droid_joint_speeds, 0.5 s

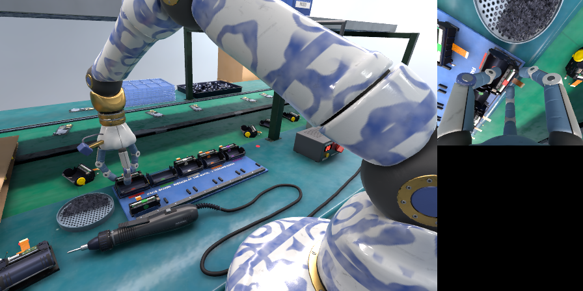R joints -16 54 -4 71 4 59 14, 607 141 40, -6 0 -100, 100 -4 -6, 37, tips 0 -27 147, 23 13 147, -23 13 146. Torso joints 479. Base. Camera 41 283 399, 69 -57 -44, -63 -78 3

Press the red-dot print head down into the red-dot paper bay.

[-0.04, -0.22, -0.03, 0.41, -0.03, -0.33, 0.04, 0.74, 0.000, 0.000, 0.000, 0.002, -0.001, 0.000, 0.000, 0.000, 0.000, 0.000, 0.000, 0.000, 0.000]
